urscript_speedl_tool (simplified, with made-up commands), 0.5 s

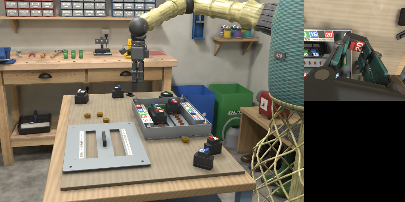R -59 363 1482, 0 100 0, 7 0 100, 33. Base. Camera 528, 1 31 95, 100 -2 0

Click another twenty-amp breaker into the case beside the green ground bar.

speedl(in_tool([-0.104, -0.104, -0.001, 0.01, 0.00, 1.61]), a=5)
rq_move(202)
set_base([0.000, 0.000, 0.000])
